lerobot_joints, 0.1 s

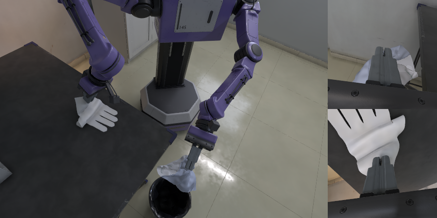R joints 153 58 17 105 59 108 -51, 450 -481 817, -12 -45 -88, 70 -67 25, 3. L joints 70 -7 103 45 13 24 42, 734 -170 776, 78 -54 -31, -57 -82 0, 2. Torso joints 552. Camera 884 -335 1342, -55 18 -82, 19 98 9
{"right_j1.pos": 153.0, "right_j2.pos": 57.6, "right_j3.pos": 17.0, "right_j4.pos": 104.8, "right_j5.pos": 59.3, "right_j6.pos": 107.8, "right_j7.pos": -50.9, "right_grip.pos": 3, "left_j1.pos": 69.7, "left_j2.pos": -6.9, "left_j3.pos": 103.1, "left_j4.pos": 45.2, "left_j5.pos": 13.4, "left_j6.pos": 24.3, "left_j7.pos": 42.2, "left_grip.pos": 2, "t1.pos": 552.2}

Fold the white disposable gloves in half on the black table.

{"right_j1.pos": 141.2, "right_j2.pos": 44.9, "right_j3.pos": 21.1, "right_j4.pos": 99.2, "right_j5.pos": 61.3, "right_j6.pos": 111.2, "right_j7.pos": -49.8, "right_grip.pos": 4, "left_j1.pos": 69.7, "left_j2.pos": -6.9, "left_j3.pos": 103.1, "left_j4.pos": 45.1, "left_j5.pos": 13.4, "left_j6.pos": 24.2, "left_j7.pos": 42.2, "left_grip.pos": 3, "t1.pos": 552.1}
